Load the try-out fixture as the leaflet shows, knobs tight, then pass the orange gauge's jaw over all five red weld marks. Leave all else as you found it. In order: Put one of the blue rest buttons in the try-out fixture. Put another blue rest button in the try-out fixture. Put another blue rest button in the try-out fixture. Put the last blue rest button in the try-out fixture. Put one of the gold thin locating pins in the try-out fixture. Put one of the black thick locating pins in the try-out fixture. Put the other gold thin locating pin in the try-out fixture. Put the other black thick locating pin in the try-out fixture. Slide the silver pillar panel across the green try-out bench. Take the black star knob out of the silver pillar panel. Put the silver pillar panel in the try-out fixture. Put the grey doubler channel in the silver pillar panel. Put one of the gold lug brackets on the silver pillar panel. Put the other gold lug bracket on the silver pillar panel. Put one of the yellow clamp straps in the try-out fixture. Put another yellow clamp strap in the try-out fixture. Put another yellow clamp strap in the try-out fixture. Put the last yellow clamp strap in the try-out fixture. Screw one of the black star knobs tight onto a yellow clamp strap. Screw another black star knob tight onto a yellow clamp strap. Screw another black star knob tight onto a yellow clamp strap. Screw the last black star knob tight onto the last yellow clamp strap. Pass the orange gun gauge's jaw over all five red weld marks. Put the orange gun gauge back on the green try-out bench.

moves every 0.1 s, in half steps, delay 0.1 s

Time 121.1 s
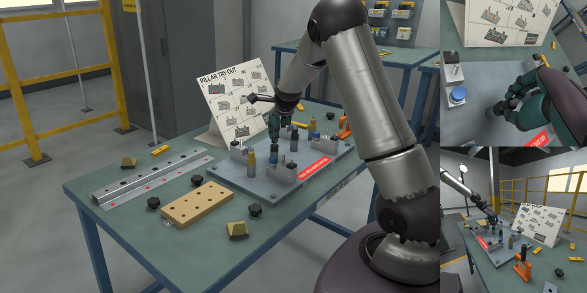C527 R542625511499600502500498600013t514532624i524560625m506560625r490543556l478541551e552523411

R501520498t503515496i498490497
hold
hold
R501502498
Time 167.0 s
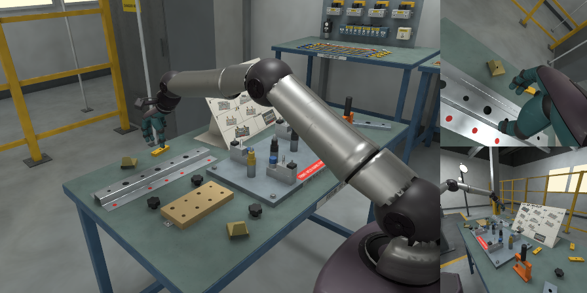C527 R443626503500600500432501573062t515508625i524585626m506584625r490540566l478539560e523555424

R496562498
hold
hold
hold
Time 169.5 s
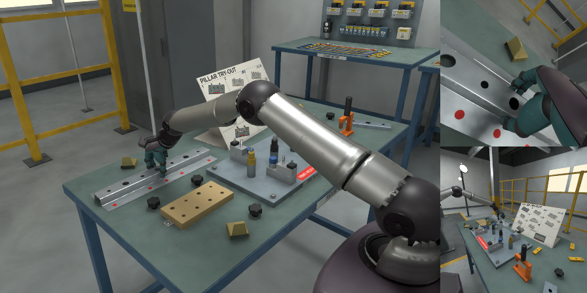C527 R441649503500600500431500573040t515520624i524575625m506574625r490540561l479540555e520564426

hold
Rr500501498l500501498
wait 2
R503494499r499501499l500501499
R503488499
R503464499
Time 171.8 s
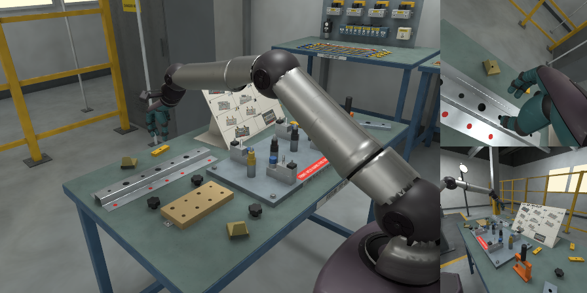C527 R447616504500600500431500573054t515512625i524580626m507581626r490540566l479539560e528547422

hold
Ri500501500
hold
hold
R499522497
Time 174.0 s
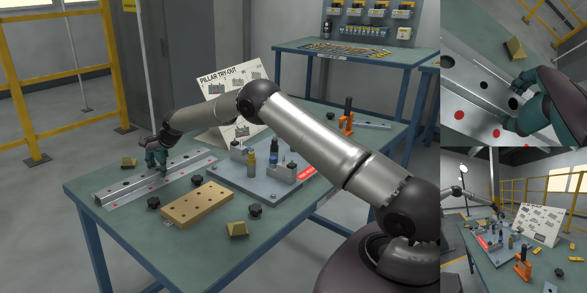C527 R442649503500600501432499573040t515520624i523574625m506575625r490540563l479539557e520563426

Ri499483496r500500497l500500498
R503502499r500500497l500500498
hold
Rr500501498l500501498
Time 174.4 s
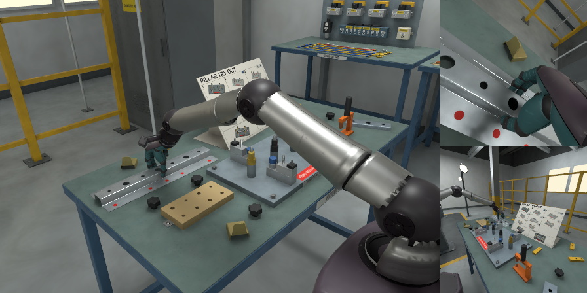C527 R442649503500600501432500573040t515520624i524574625m506574625r490540559l479540553e520563426

hold
R503498499
R503490499r500501498l500501498
R503466499
R503436499
R504386500r499502499l500501500
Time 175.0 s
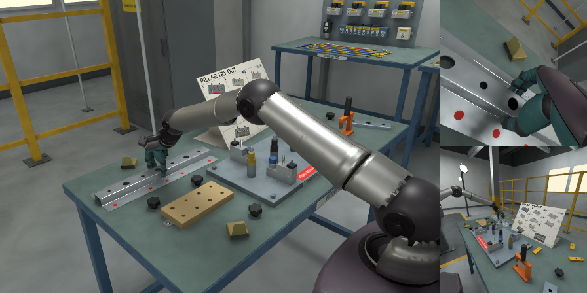C527 R442648503501600500432501573040t515519625i524574625m506574626r490541556l478541551e521562426

R506340501
R514334499t502518493i499489498m500489497
R518334501t500508498i499493499m500493499
R520358502t497484508i501505504m501504505r500497510l501497509
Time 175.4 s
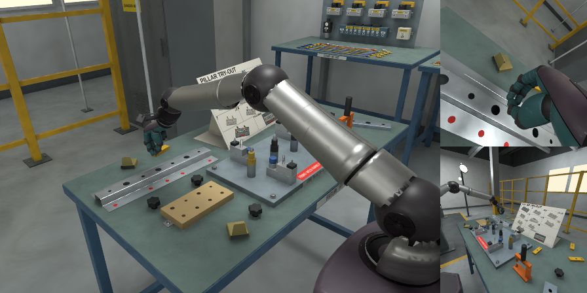C527 R443626503500600501432499573000t518549617i522558622m506556620r490543556l478542551e525551423

R516406500t498486508i501503503m501504505
Rt498490506i501501502m500501504
Rt500501501i501496500m500497501
Rt500506500i500495500m500495500
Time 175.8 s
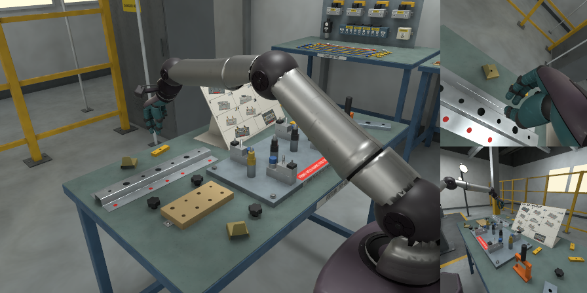C527 R445611503500600500432500573008t515536625i523560626m506558626r490540565l479539560e527548422

R503498499t500502500i500499500m500499500
R501518498t500484500i500513500m500516500
R499544497t500471500i500522500m500523500
R495584497t500471500i500525500m500526500
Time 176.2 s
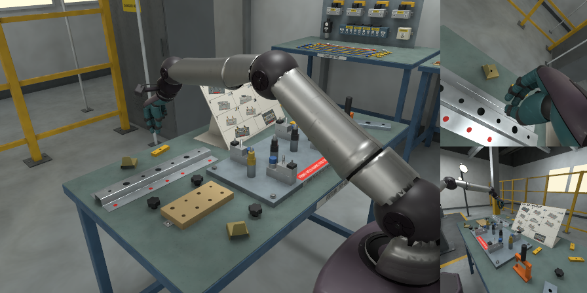C527 R445612504500600500432500573018t515531625i524565626m506564626r490540566l479539560e527548422

R490616497i500517500m500517500
R490624497
R491612495
R495578497
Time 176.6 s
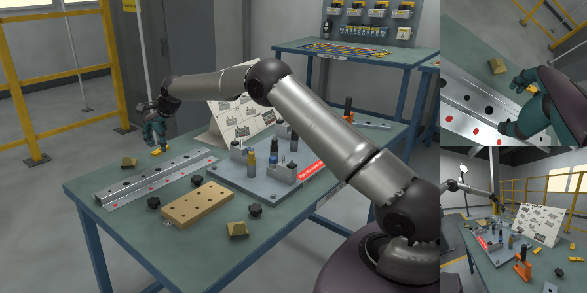C527 R443629503500600500432500573063t515508625i524586626m506586626r490540566l479539560e523555424

R499544497
hold
hold
hold
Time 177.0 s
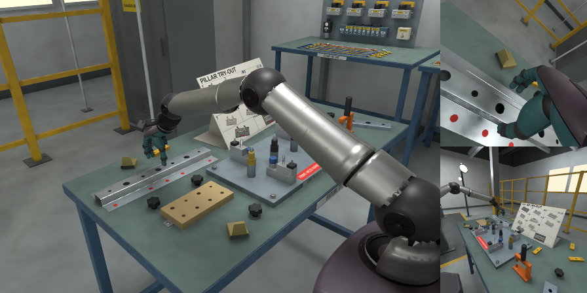C527 R442637503500600500432500573064t515507625i524586626m506586626r490540566l479539560e522557424

R503522499t500502500i500499500m500497500
R501546498t500503500m500498500l500500499
R501566498498500499500t500511500i499495500m500494499r500501498l500500498
R501568498t500504500i500496500m500495500r500500501l501500500
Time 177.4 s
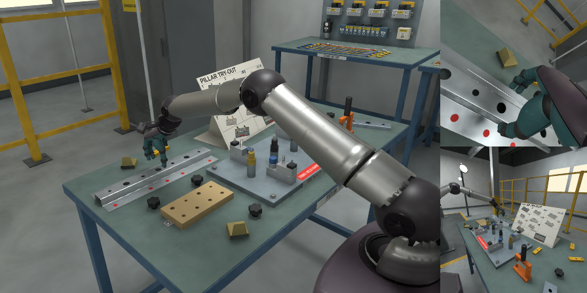C527 R442641503500600500432500573060t515509625i524585626m506584626r490540566l479539560e521560425

R503552499t500503500i500496500m500495500r500500501l500500501
R503532499t500503500i500496500m500495500l500500501
Ri500495500m500495500
R503504499t500504500i500495500m500495500
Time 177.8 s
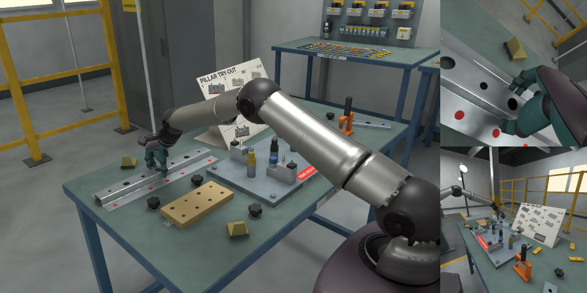C527 R442649503500600500432501573047t515516625i523579626m506577625r490540566l478539560e520563426

Rt500504500i500494500m500500499
Rt500500499i500494500
Rt500505499i500497499m500496499
Rt501517496i499491498m500489498r500501498l501500498
Rt502529493i499485497m499485497r500500497
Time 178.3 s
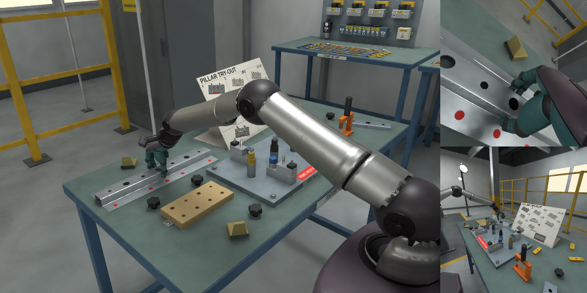C527 R442649503500600500432500573042t515518624i524575625m507575625r490540566l479539559e520563426

Rt503531491i498484496m499485495r500500497l501500497
Rt503531491i498483496m499484495r500500497
Rr500500497l501500497
Rr500500497
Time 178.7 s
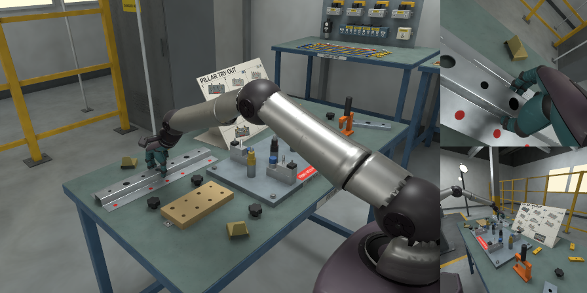C527 R442649503500600500432500573040t515520624i523574625m506574625r490540562l479539556e520563426

Rr500500497l500500498
Rr500501497l500500498
R503496499
R503488499r500501498l500501498
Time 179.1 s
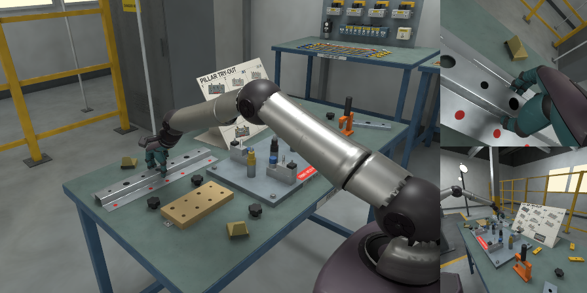C527 R442649503500600500432500573040t515520624i523574625m506574625r490541558l479539553e520563426

R504464500
R504434500
R508390502m500484495r500501499l500501499
R512354502
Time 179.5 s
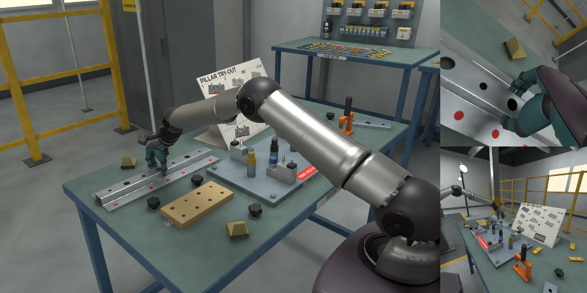C527 R442642503500600500432500573012t517537620i522564623m506564622r490541557l478540552e522559425

R522356501t501517494i500490498m500489498r500501499l500501499
R528362504t500507498i500493499m500493499r499501499l500501499
R529386505t497484508i502505503m500504505r500498510l501498508
R522426501t498485508i501503503m500504505r500498510
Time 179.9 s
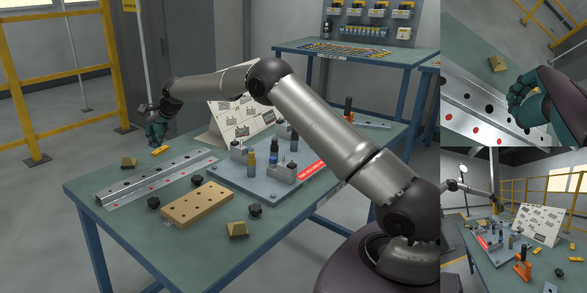C527 R446620504500600500432500573000t517547618i523558623m506556622r490541558l478541553e527549423

Rt498490506i501501502m500502504
Rt500501502i500497501m500497501
R503496499t500505500i500495500m500495500
R503498499t500505500i500495500m500495500
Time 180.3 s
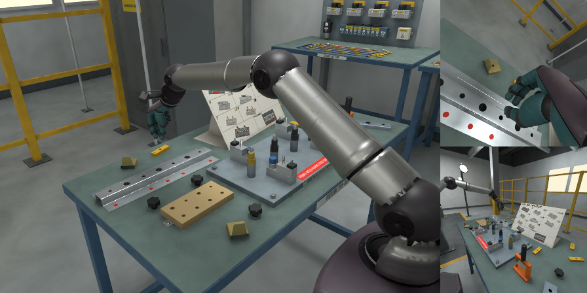C527 R447616504500600500432501573004t515538624i524558626m506556626r490540566l479539559e528547422

Rt500487500i500510500m500512500
Rt500474500i500521500m500520500
Rt500470500i500527500m500525500
Ri500519500m500519500
